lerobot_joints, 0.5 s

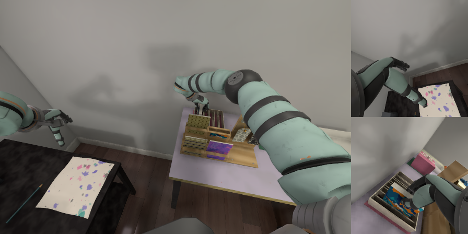R joints 98 36 -123 50 -116 104 -59, 610 -348 91, 16 -16 -98, -48 -87 6, 11, tips 13 28 104, 17 51 105, 3 52 106. L joints 67 71 -50 120 85 -95 93, 514 223 213, 0 0 -100, -100 0 0, 81, tips 13 10 103, 18 -89 104, 3 -89 105. Torso joints 234. Base. Camera 147 -26 578, 65 -25 -72, -31 -95 4
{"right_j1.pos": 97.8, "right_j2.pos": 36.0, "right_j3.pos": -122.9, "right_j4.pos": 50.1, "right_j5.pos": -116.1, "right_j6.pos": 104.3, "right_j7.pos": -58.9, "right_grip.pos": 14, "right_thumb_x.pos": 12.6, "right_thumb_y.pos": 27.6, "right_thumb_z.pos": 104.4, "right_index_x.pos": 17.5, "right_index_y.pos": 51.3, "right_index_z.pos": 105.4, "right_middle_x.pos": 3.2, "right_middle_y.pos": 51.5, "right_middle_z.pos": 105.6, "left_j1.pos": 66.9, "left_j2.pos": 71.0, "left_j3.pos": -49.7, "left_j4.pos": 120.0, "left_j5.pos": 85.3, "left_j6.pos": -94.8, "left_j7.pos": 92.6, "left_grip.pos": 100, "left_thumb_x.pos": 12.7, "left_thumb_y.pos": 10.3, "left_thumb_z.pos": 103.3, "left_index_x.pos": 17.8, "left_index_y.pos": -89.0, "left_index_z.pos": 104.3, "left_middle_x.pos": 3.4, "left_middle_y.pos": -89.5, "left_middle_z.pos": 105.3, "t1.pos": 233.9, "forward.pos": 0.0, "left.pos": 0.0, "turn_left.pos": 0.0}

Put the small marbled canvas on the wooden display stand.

{"right_j1.pos": 102.0, "right_j2.pos": 38.5, "right_j3.pos": -123.8, "right_j4.pos": 54.3, "right_j5.pos": -116.1, "right_j6.pos": 106.1, "right_j7.pos": -60.0, "right_grip.pos": 0, "right_thumb_x.pos": 14.1, "right_thumb_y.pos": 41.3, "right_thumb_z.pos": 100.2, "right_index_x.pos": 17.4, "right_index_y.pos": 42.3, "right_index_z.pos": 102.3, "right_middle_x.pos": 3.7, "right_middle_y.pos": 46.5, "right_middle_z.pos": 103.6, "left_j1.pos": 66.9, "left_j2.pos": 71.0, "left_j3.pos": -49.6, "left_j4.pos": 120.1, "left_j5.pos": 85.3, "left_j6.pos": -94.8, "left_j7.pos": 92.6, "left_grip.pos": 100, "left_thumb_x.pos": 12.7, "left_thumb_y.pos": 10.3, "left_thumb_z.pos": 103.3, "left_index_x.pos": 17.8, "left_index_y.pos": -89.0, "left_index_z.pos": 104.3, "left_middle_x.pos": 3.4, "left_middle_y.pos": -89.5, "left_middle_z.pos": 105.3, "t1.pos": 233.9, "forward.pos": 0.0, "left.pos": 0.0, "turn_left.pos": 0.0}
